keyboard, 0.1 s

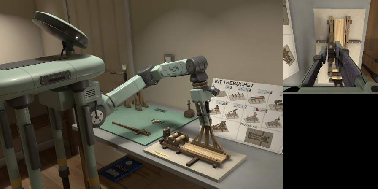R 241 466 1128, 12 99 -12, -72 1 -70, 20. Base. Camera 1454, -2 28 96, 100 8 0

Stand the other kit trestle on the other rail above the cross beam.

> a1 r2 w1
